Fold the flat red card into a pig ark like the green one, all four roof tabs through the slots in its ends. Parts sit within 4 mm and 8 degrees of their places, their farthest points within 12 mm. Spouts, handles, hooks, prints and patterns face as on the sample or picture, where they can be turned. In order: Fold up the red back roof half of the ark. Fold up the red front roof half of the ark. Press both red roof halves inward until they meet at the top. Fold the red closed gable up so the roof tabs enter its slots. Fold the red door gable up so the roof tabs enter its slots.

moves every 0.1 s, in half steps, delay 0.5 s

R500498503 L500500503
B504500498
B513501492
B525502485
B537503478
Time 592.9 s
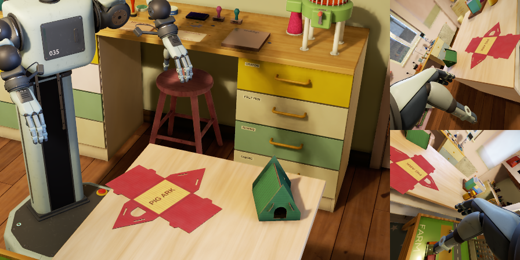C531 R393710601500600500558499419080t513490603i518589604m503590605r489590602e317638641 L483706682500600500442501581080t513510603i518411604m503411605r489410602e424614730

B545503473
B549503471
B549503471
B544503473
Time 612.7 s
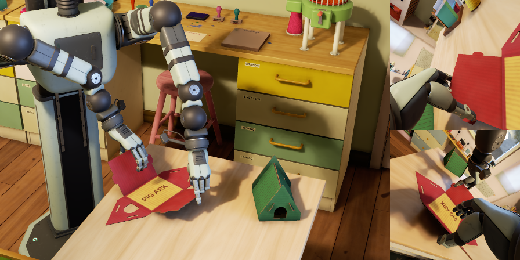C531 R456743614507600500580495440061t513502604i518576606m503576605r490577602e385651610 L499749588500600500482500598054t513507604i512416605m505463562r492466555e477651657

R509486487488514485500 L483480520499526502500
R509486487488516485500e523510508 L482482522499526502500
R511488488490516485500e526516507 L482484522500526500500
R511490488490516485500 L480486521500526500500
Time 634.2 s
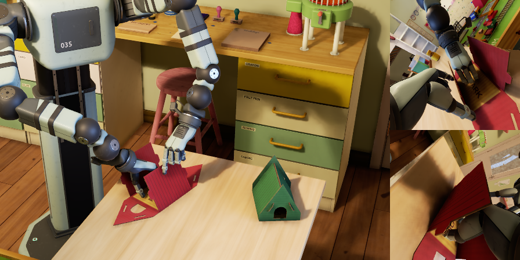C531 R467758600524595479572497569032t513517604i518562605m503561605r490562602e378692606 L484741609496600494554507584055t513507604i512414604m505463562r492466555e488637660

R496508500i500502500 Li501503501
L498500499i501504501
Li500505501
Li500505501
Li500505501
L506496497i500505501
Rt501497500i500501500 L515490490i500505501
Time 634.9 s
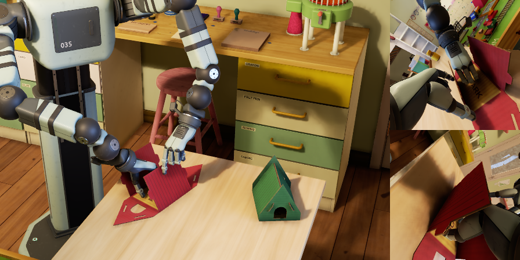C531 R467758600524595479572497569031t512517605i518562606m503561605r490562602e378692606 L484741609496600494554507584055t513507604i513416605m505463562r492466556e488637660

L520484483503498499500
L524480481506496497500i501503501
Rt502497500 L524480481507484495500
L522484480507472495500
R496506500 L521492477504466497500
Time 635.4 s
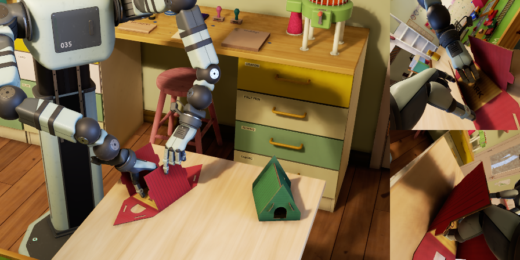C531 R467758600524595479572497569031t512517605i518562605m503561605r490562602e378692606 L485741608497600494554507584052t513507604i513422606m505463562r492466555e488637660

L525498475501466498500i499493499
R497508501 L526504476500468500500i499490498
L523506478500470500500i499491498
L517508484500476500500
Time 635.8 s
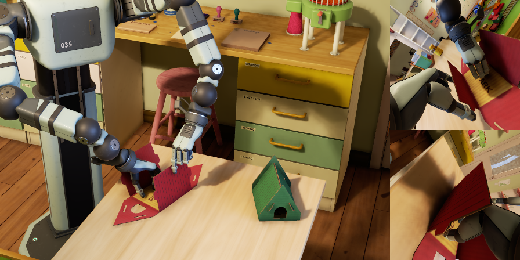C531 R467758600524595479572497569032t512517604i518562605m503561605r490562602e378692606 L490737604499600498547502588050t513507604i513425607m505463562r492466555e488636660

R496508500t502499501 L512508486500482500500
Ri500501501 L506506492500490500500
hold
hold
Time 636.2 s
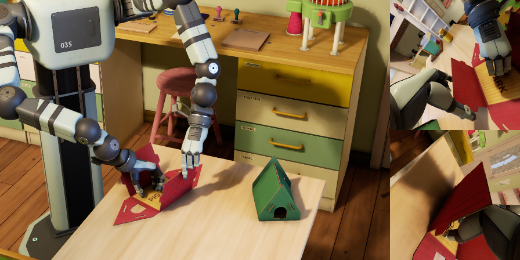C531 R467758600524595479572497569032t512516604i518561605m503561605r490562602e378692606 L496737598500600499524501597054t513507604i513418606m505463562r492466555e486635660

R496508500
R499498502500500500500t502498500i500502500m500502500r500501500
R496496503t502494500i500507500m500505500r500505500
R492488503t502490499i500510499m500508500r500508500
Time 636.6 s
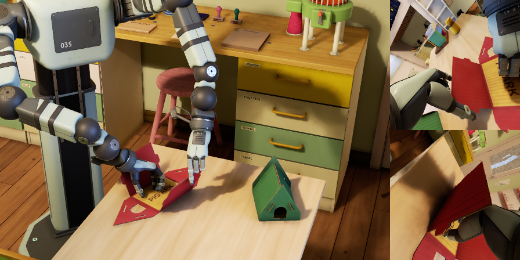C531 R467758600524595479572497569032t512517605i518561605m503561605r490562602e378692606 L498739596499600500513501599055t512507604i512414605m505463562r492466555e486637659

R486460509500502500500t500489499i500510499m500510500r500510500e482474483
R484432514500504500500t499491500i500508500m500510500r500510500e473464479
R482416517503508499500t498495500i500505500e470466480
R483412518505514498500e467474485
R483418520508524497500e465484489
R482430525511534497500e463494492
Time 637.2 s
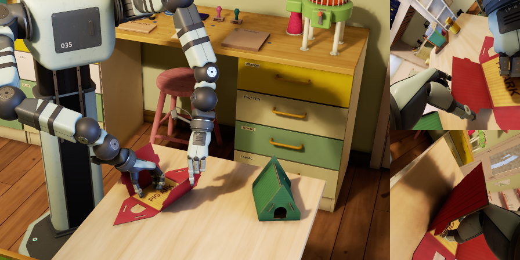C531 R466758600523595479572497569042t514512605i518567606m503566605r490566602e377691605 L498739596499600500513501599055t512507604i512414605m505463562r492466556e486637659

R487450525511542497500e470506498
R491468522514546496500
R496482520514546494500
R497488519514548494500
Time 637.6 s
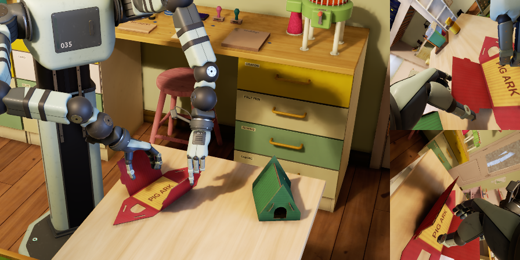C531 R463741604523595479577495564059t513503604i518575605m503575605r490576602e369685601 L498739596500600499513501599055t512507604i512414605m505463562r492466555e486636659

R498490517514548496500e499518506
R497490514514548496500e503518506
R497494514514546494500e508514506
R498498512514546494500e512514507
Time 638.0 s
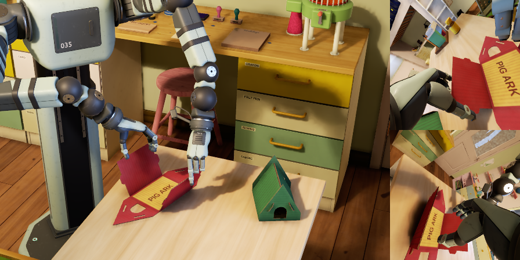C531 R460730608520596481591489539060t513503604i518576605m503575605r490576602e362685600 L498739596500600499513501599055t512507604i512414605m505463562r492466555e486637659

R497502510514548496500e520512506
R495504509514548496500e525514509
R495510509512546495500e527516510
R496516507512546495500e532520512
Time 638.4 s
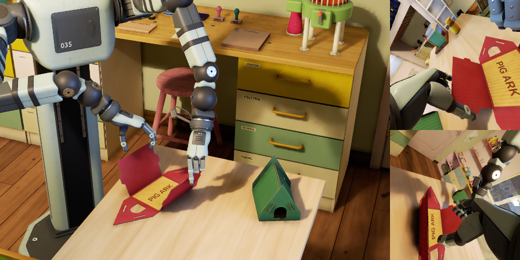C531 R460728612518597484598483503060t513503604i518576605m503575605r490576602e361688601 L498739596500600500513501599055t512507604i512414605m505463562r492466555e486637659

R497526505512542495500e529524518
R497534505511538497500
R496536503508526497500
R497532501505514498500
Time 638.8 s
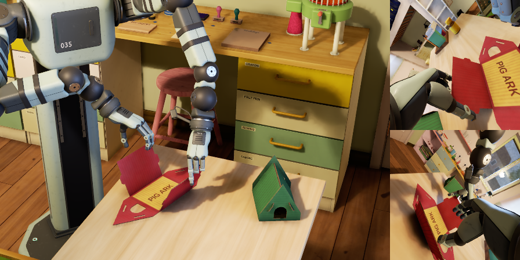C531 R459728614517598488592480467060t513503604i518576605m503575605r490576602e365691603 L498739596500600500513501599055t512507604i512414605m505463562r492466555e486637659

R497520501
hold
hold
hold
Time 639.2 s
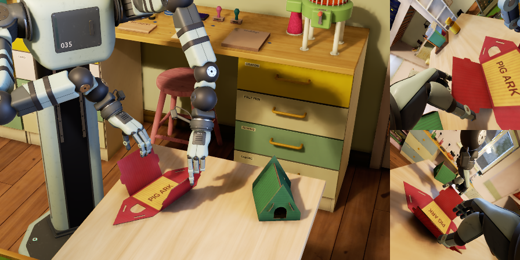C531 R459734615518598491577481439060t513503604i518576605m503575605r490576602e371696606 L498739596500600499513501599055t512507604i512414605m505463562r492466555e486637659

hold
hold
R496498503
hold
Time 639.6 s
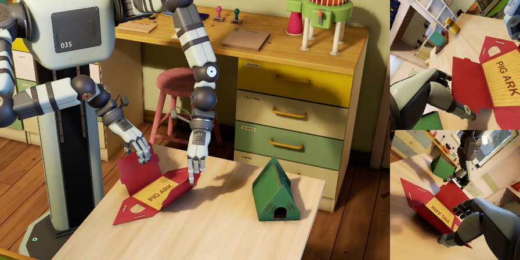C531 R459739614518598493573482434060t513503604i518576605m503575605r490576602e370698607 L498739596500600499513501599055t512507604i512414605m505463562r492466555e486637659

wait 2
R503498495498502499500
R507498488496502498500 L499496502
R507498486497502496500 L496496503500502500500
R508498489 L495496504
R508494493497502496500 L492496507498504499500
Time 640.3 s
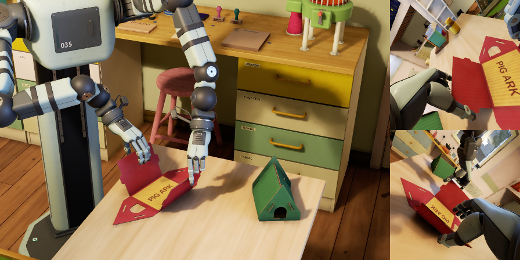C531 R459738614518598493573482434060t513503604i518576605m503575605r490576602e370698607 L498739596500600499513501599055t512507604i512414605m505463562r492466555e486637659

R508490493495506493500e499500502 L490494511498508499500
R508488493492510489500 L485490515500514500500
R509488491491512486500 L484490517500518500500
R511486488490514485500 L482492517500522500500
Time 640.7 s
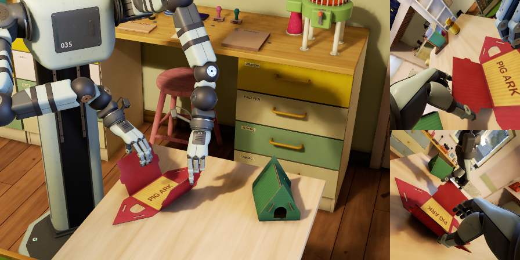C531 R460739612519598491572480433060t513503604i518576605m503575605r490576602e369697606 L498739596499600500514501599055t512507604i512414605m505463562r492466556e486636659

R511488488490514485500 L482494517500522500500
R510490489490514485500 L484494517500520500500
R510492489489514487500 L484496517500520500500
R510492489489516487500 L483498516500520500500i501500500
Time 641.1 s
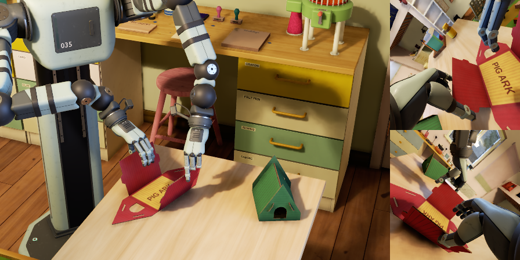C531 R463737610524596486567473431060t513503604i518576605m503575605r490576602e369696606 L496737598500600499522501598055t512507604i512414605m505463562r492466555e486635660

R510494489489514487500 L483500516500518500500
R506496494493508492500 L490500511500512500500
L495500504
hold
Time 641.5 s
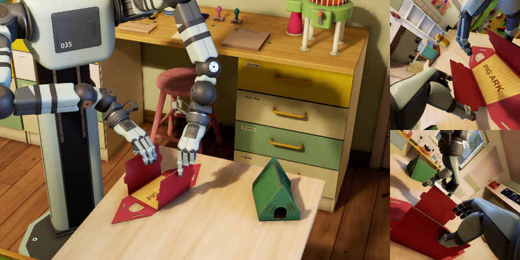C531 R465735606532592476556461427060t513503604i518576605m503575605r490576602e371690603 L492736601500600499536501593055t512507604i512414605m505463562r492466555e486634660

hold
Rt500501500
hold
hold
